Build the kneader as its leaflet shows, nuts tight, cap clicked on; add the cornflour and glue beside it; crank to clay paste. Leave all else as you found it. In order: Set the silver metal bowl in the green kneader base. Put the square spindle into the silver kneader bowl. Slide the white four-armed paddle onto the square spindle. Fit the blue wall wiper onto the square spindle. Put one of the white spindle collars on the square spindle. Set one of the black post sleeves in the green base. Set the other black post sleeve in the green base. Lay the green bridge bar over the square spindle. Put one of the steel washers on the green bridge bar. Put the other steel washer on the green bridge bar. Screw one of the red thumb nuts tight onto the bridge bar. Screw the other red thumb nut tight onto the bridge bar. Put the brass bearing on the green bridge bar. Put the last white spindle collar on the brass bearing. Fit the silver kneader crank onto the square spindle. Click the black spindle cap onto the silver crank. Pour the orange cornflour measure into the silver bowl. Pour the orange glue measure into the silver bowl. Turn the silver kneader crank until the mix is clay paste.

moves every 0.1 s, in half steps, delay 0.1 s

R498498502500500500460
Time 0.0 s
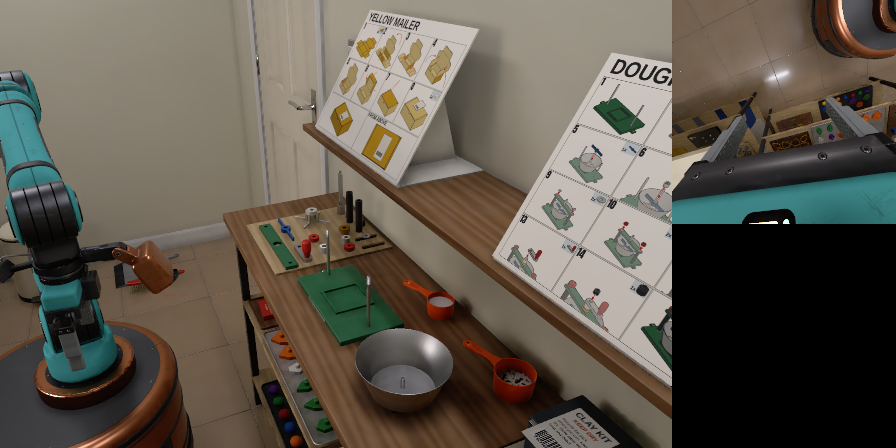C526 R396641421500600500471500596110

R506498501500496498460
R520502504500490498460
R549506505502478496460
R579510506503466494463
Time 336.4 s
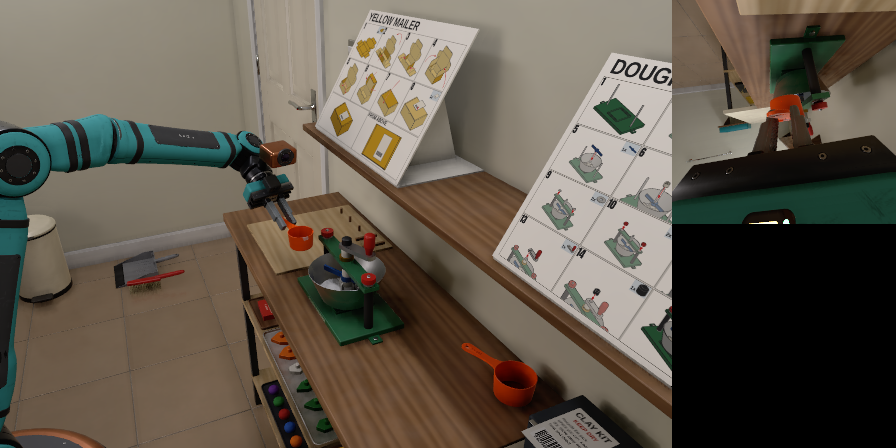C526 R467647540551558437577501563018

R514522583502490500500
R524520560502492500500
R523514534
R522510522
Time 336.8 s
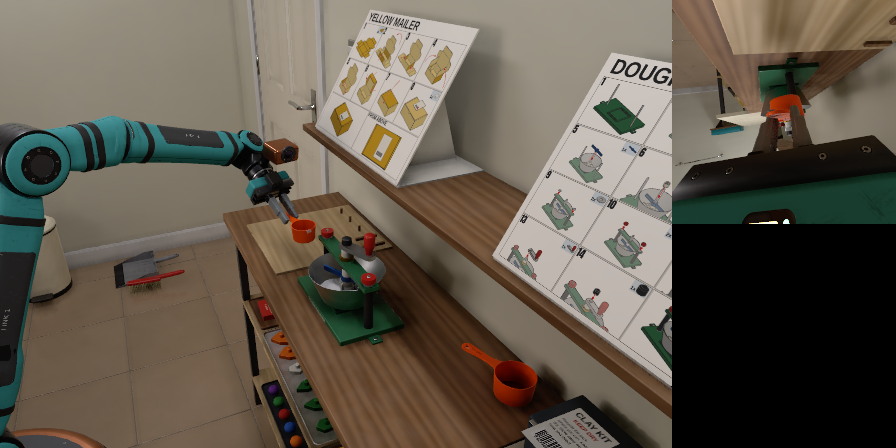C526 R470651552554559440574500567018

R532516521500498500500
R551522527500496500500
R579530524500498498500
R600536514500502498500
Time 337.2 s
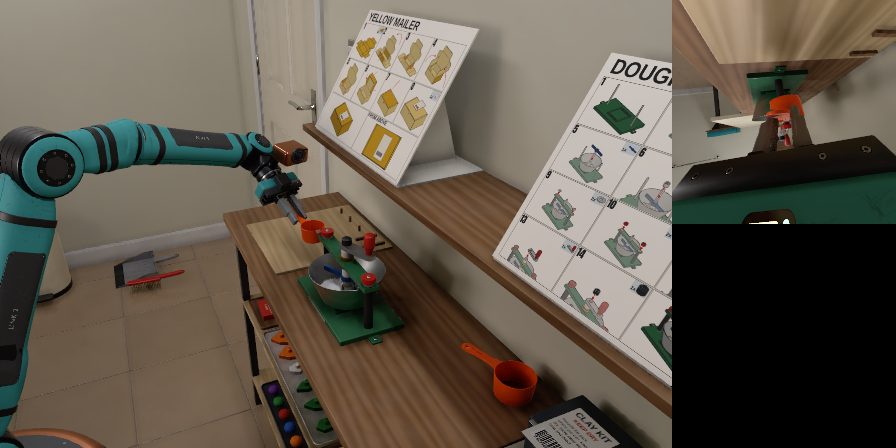C526 R477655556555559440573501568018

R616534493500506498500
R620530474500508500500
R618524454500510500500
R615522441500512498500
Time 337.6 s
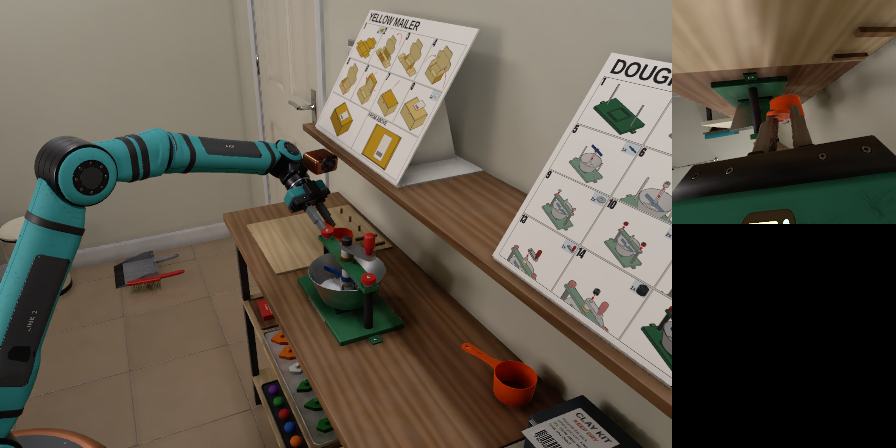C526 R497661554552559438576501565018

R612518431500514498500
R609518423500514498500
R607514419500516498500
R602514416500516498500
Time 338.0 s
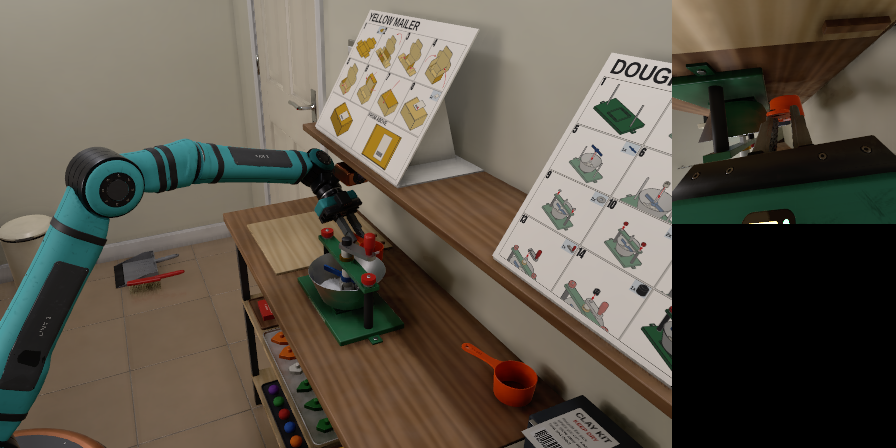C526 R516664543547558434581500558018

R600512414500514500500
R596512410500512500500
R589512407500510500500
R579512406
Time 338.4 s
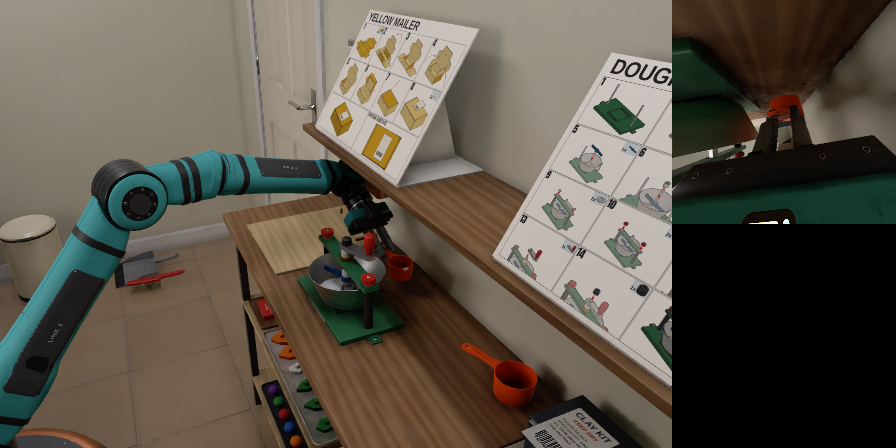C526 R532667529541559430586501552018

R569510403500504498500
R561510404
R553508406
R544510417
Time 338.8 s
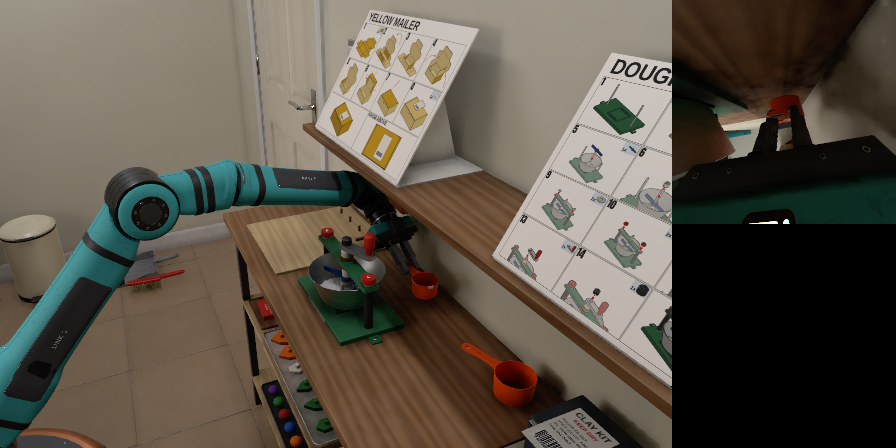C526 R544669513540559430587500550018

R532516437
R522520456
R512520477
R505516487
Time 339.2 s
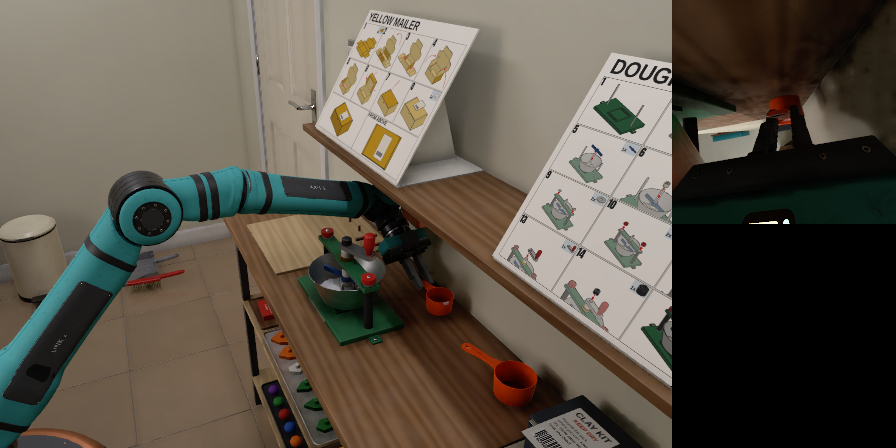C526 R548673505541558430587500550018

R501508494
hold
hold
hold
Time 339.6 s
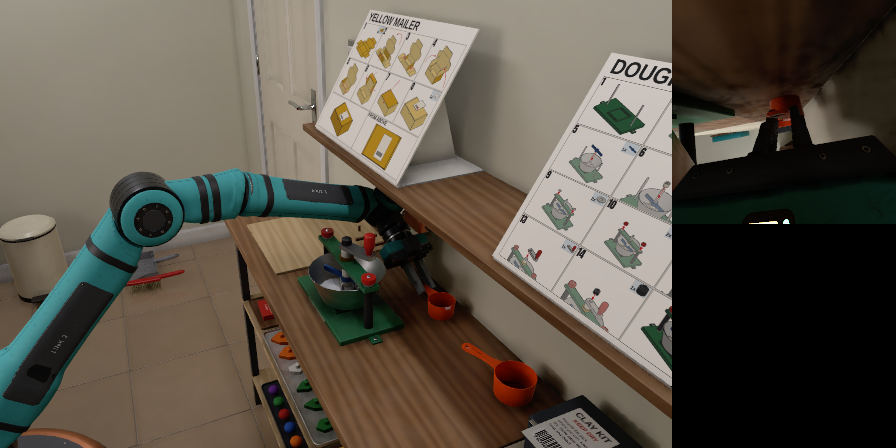C526 R549674505541558429587500550018

hold
hold
hold
hold
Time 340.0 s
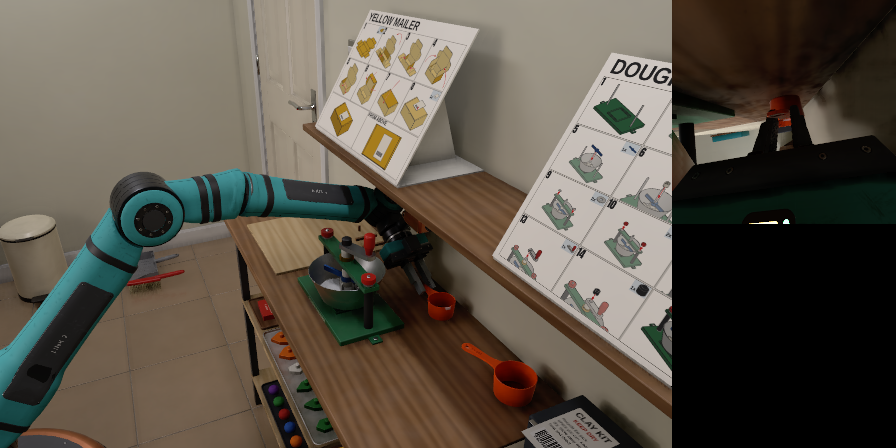C526 R549674505541558429587500550018

hold
hold
hold
hold
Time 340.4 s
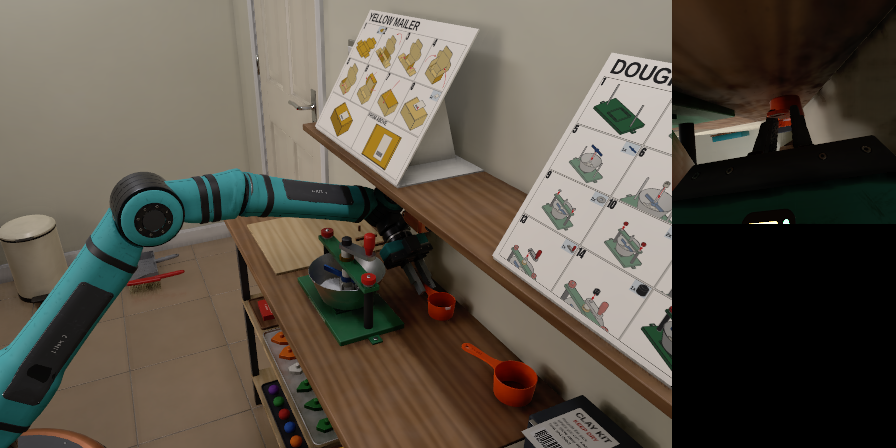C526 R549674505541558429587500550018

hold
hold
hold
hold
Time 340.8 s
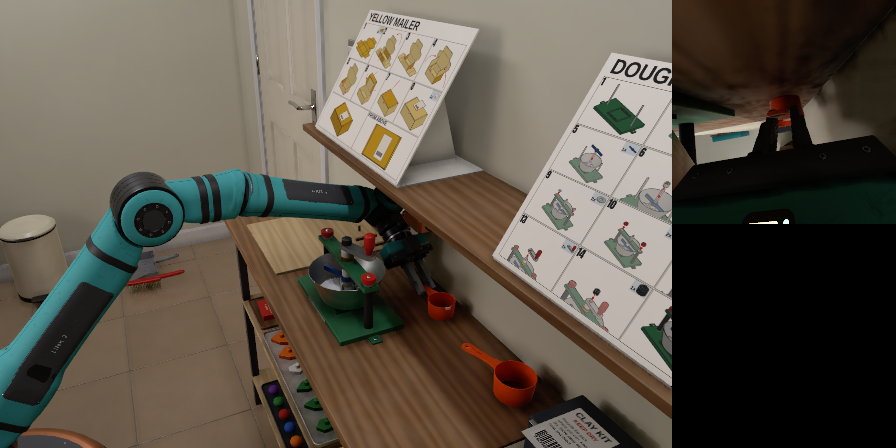C526 R549674505541558429587500550018

hold
hold
hold
hold
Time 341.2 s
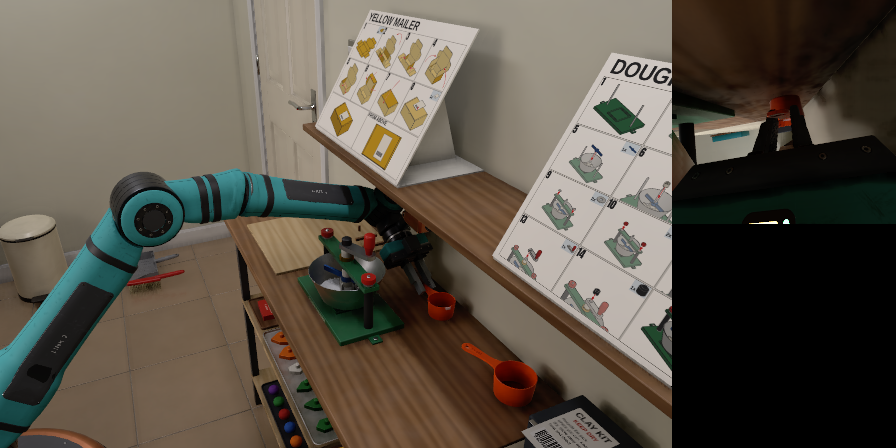C526 R549674505541558429587500550018

hold
hold
hold
hold
